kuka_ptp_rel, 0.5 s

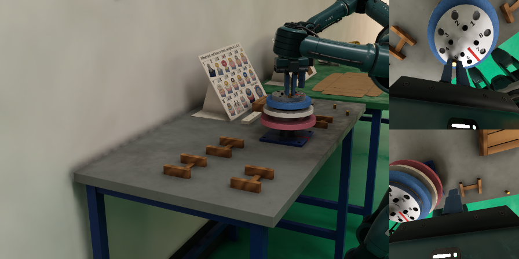R joints 121 34 -123 106 -69 70 61, 443 -149 171, 1 1 -100, -1 -100 -1, 0. L joints 102 23 -95 101 -79 88 20, 424 46 190, 0 0 -100, -84 -54 0, 11. Torso joints 420. Base. Camera -110 1698 620, 46 -83 -31, -88 -48 -3

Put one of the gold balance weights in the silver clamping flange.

L: PTP_REL {A1 -0.40, A2 0.03, A3 -0.29, A4 0.16, A5 -0.44, A6 -0.39, A7 0.09}
L: GRIP(0.0)
